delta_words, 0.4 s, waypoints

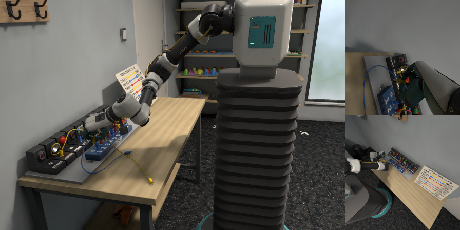R -327 454 994, -32 85 42, -93 -20 -31, 1, tips 18 35 106, 19 57 107, 7 45 62, -10 43 55, -22 42 51. Base. Camera 1307, -1 34 94, 100 3 0

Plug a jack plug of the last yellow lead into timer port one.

R left 21 up 8 away 45 tipaway 18 ccw 8 tipleft 4 close 1t501508495i502492496m500500500r500500500l500500501
